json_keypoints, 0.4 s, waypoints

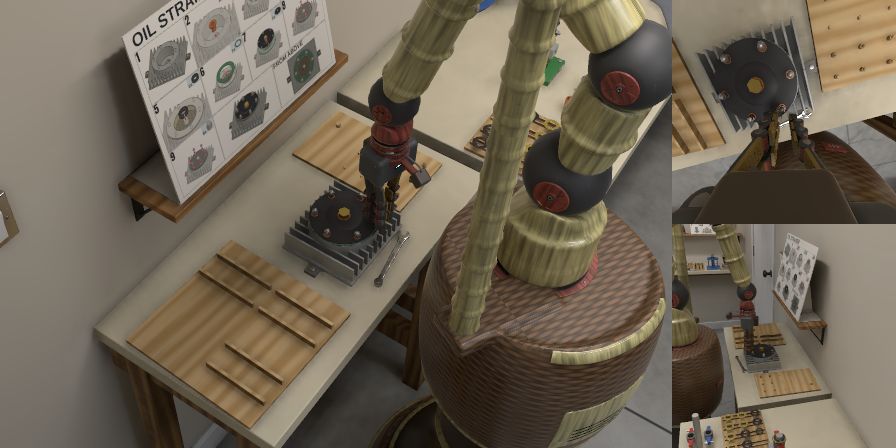R 283 149 87, 1 0 -100, 22 -97 0, 16. Camera -601 755 1329, 56 -32 -77, -47 -88 3
{"arm": {"points": [282.3, 149.0, 207.3, 279.0, 166.4, 87.3, 287.0, 131.7, 87.3]}}

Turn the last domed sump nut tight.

{"arm": {"points": [302.0, 154.1, 206.2, 298.3, 170.6, 86.2, 305.8, 137.5, 86.2]}}
